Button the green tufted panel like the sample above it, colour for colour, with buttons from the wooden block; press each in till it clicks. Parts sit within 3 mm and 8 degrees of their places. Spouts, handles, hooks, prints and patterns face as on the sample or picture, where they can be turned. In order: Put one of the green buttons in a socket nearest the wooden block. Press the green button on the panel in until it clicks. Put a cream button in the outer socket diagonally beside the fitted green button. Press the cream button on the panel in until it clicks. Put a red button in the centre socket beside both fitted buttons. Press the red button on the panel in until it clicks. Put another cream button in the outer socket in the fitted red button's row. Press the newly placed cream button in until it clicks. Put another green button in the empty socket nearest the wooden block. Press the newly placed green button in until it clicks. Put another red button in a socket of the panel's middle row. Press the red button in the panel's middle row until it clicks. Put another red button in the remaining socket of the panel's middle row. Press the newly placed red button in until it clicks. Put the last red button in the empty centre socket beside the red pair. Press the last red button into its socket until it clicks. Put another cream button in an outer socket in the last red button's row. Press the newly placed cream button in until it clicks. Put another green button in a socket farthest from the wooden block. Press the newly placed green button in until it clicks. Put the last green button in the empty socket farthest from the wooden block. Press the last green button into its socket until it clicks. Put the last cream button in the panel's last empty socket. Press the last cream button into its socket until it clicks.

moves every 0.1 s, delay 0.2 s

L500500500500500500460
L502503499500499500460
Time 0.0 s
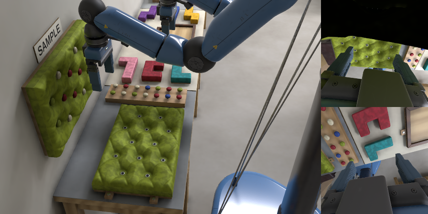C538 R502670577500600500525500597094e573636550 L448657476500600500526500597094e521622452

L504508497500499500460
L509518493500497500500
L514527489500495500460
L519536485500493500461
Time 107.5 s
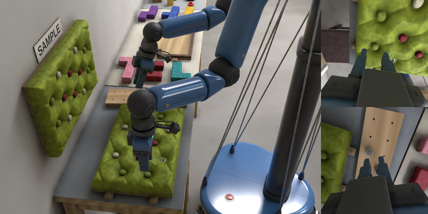C538 R468705532469594488465500594020e559638571 L481700426500600500514500599036e543651476

hold
R500500500
hold
hold
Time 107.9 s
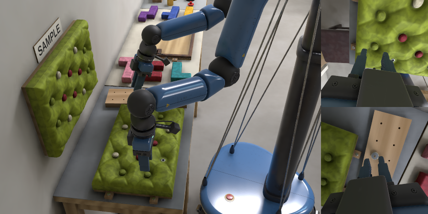C538 R467705530468594488464500593020e558637570 L481700426500600500514500599036e543651476

hold
R500500500
R499503499
R497508498500499500500
R495511498
R495512499
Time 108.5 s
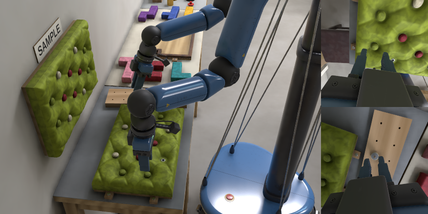C538 R466708530468594487463500593020e557636570 L481700426500600500514500599036e543651476

R496511499
R498507499
R499503500
R500501500
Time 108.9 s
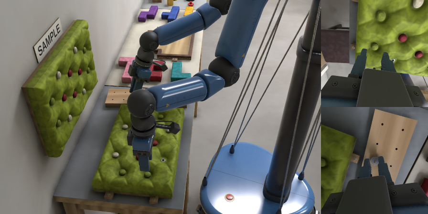C538 R465712530468594487463500593020e553632568 L481700426500600500514500599036e543651476

hold
hold
R500500500500500500480
hold
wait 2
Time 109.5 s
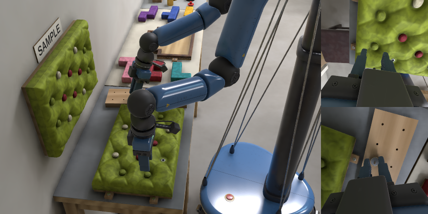C538 R465712530468594487463500593014e553632568 L481700426500600500514500599036e543651476

hold
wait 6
R500499501
hold
hold
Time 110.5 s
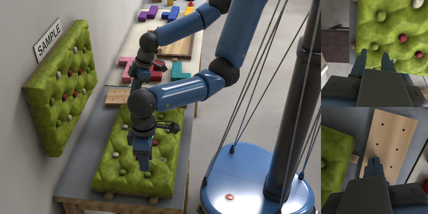C538 R465712530468594487463500593003e553632568 L481700426500600500514500599036e543651476

hold
R501499499
R501497499
R501496500499500500500 L499498504501500500500
R501495501497501499500 L497497509503500501500
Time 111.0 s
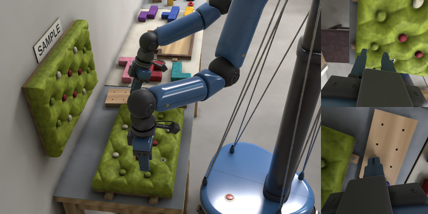C538 R465711529468594487463500593003e553632568 L481700426500600500514500599036e543651476

R501493502493501498500 L494495516506501502500
R502490502490501497500 L492493523509501502500
R503486503487501496500 L489490531512501503500
R503484505485501495500 L487488537514501504500
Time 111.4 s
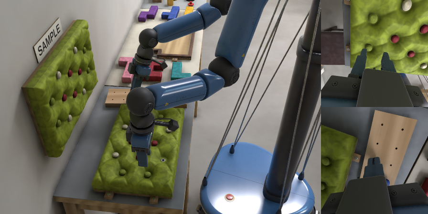C538 R465707530471593477465512593003e555635571 L478698434497599511515490598036e543651476

R504483505484501495500 L487487541515502505500
R504483504483502495500 L488488543516502505500
R504484504482502495500 L490488543516502505500
R504484505482501495500 L491488543516501505500
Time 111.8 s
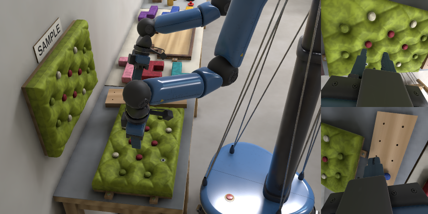C538 R467700532477586455469537587003e557638578 L472692452491594533519469593036e542651478

R504485505483501495500 L492489543517501505500
R504485505483502495500 L493489543517502505500
R504485505483502495500 L495490542516502505500
R504486505483501495500 L496490542516501504500
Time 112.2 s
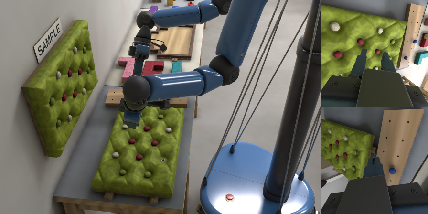C538 R468694534482575437474559577003e558640585 L469688469486584552524451584036e544652480

R505487506483501495500 L497490542516501504500
R504486506483501495500 L499491541516501505500
R505487506483501495500 L500491540516501505500
R504486505483502495500 L501491540516502505500
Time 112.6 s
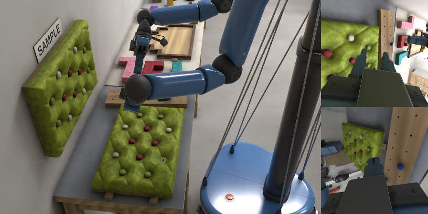C538 R470687537486555418481580557003e557640589 L468683490481566573530433568036e548654484

R505487505483502495500 L502491539516502505500
R504487506483502495500 L504491537516501505500
R505487505482501495500 L505491536516501505500
R504486505483501495500 L506492536516502505500
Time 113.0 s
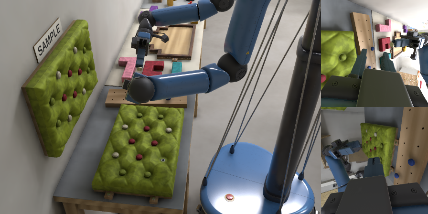C538 R472682539486536408489592537003e557640593 L469680505479548585536422552036e553655488

R504486505483501495500 L507492535516502505500
R504486505484502495500 L508492533516501504500
R503488504486501496500 L510492531516501504500
R503491504489501497500 L510492529515501505500
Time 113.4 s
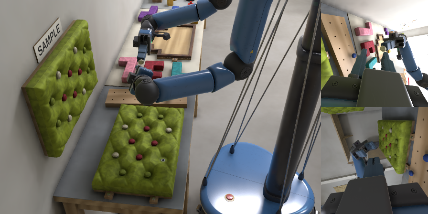C538 R474676541486512402497599513003e556639596 L472676520479525595542415531036e559656492

R502493503493501498500 L509494523513501504500
R502496501496500499500 L508495518510501503500
R501498500498500500500 L506497512507501502500
L504498506504501501500
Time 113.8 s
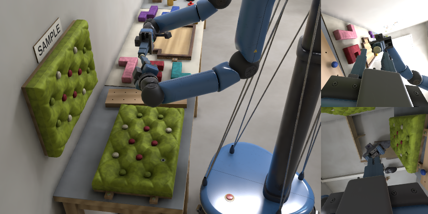C538 R475673543485500401500600500003e555639596 L476673532480503598548413513036e564656494

L502499502502500500500
hold
L500500500
hold
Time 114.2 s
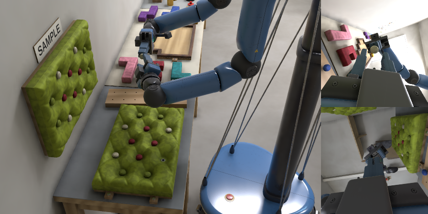C538 R475673543485500401500600500003e556639596 L477673533480500598549413510036e564656494

L500500501
L499500504
L499499507
L498499513501499501500
L498500517501498501500
L498500515
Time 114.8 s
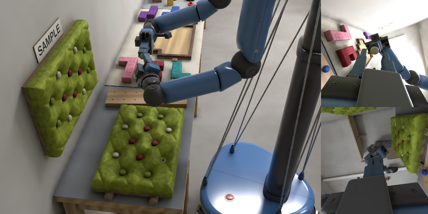C538 R475673543485500401500600500003e556639596 L476673536480500598549413510036e565656494

L498500510
L499500505
hold
hold
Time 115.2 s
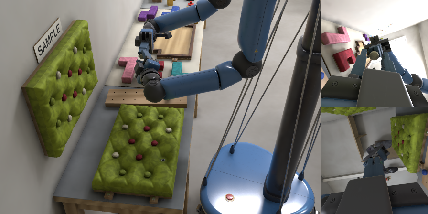C538 R475673543485500401500600500003e556639596 L475673541478499598549414510036e565656494

L500500499500500500464
hold
hold
hold
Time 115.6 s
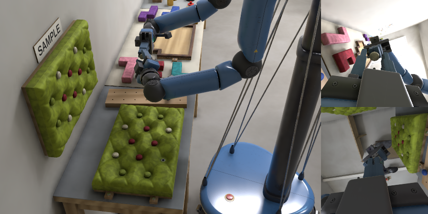C538 R475673543485500401500600500003e556639596 L475673541478499598549414510036e565656494

hold
hold
hold
hold
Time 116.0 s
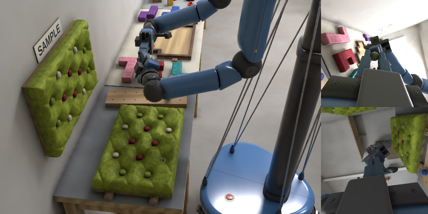C538 R475673543485500401500600500003e556639596 L475673541478499598549414510020e565656494

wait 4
R500499500500500500517
hold
hold
hold
R500500500
hold
hold
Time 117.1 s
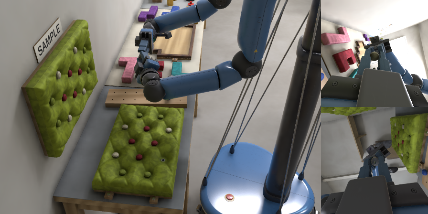C538 R475673543485500401500600500020e556639596 L475673541478499598549414510020e565656494

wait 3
R501499502
R503499506 L501499498498499499500
R507498513500500500516 L502499495495499498500
R511496521 L502500491492499498500
R513496527 L502501485489499497500
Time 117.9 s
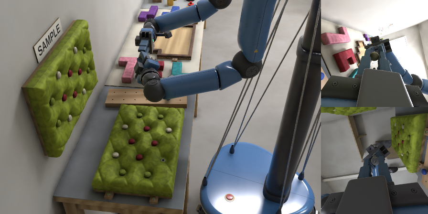C538 R475673544485500401500600500020e558640597 L475673540478502597548413513020e566656494

R513495528 L502501480486499495500
R511496524 L502503475484499495500
R507497516 L501504471483499495500
R504498508 L501505468483499494500
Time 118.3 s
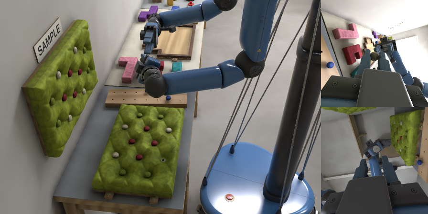C538 R481671556485500401500600500036e564644601 L476674533477521595543414529020e568656495

L501506466483499494500
L501507464483499495500
L502508462483499495500
L503510460483499495500
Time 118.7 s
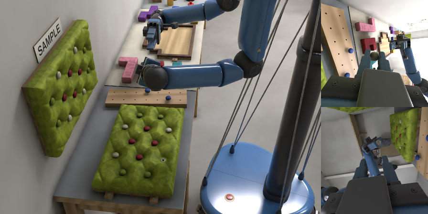C538 R482671559485500401500600500036e565644602 L477676518478546586535422551020e565656494

L502510458482499495500
L503511458482499494500
L504513457482499494500
L505515455483499495500
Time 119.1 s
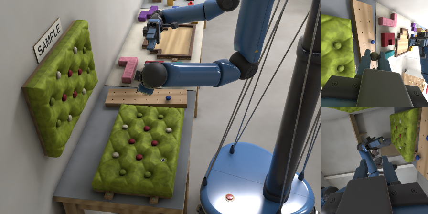C538 R482671559485500401500600500036e565644602 L478681500481568570528435571020e560656491

L507515454483499495500
L508516454482499494500
L509518454482499494500
L511519454482499495500
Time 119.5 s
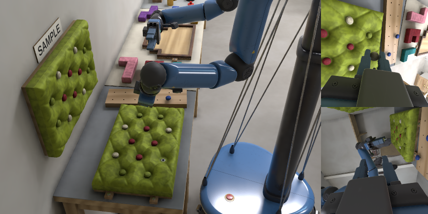C538 R482671559485500401500600500036e565644602 L481687480486585550522453586020e556655489

L513520454482499495500
L515521456483499495500
L517522457483499495500
L517521462484500495500
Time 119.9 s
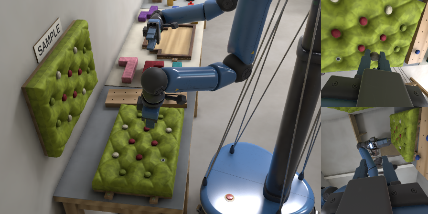C538 R482671559485500401500600500036e565644602 L486695460493596526517476596020e556655488

L515519469487500496500
L511514477490500497500
L508509485493500498500
L504505493496500499500
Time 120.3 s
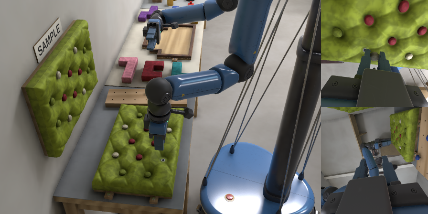C538 R482671559485500401500600500036e565644602 L493704445499600505514495599020e558655488

L502502498
hold
hold
hold
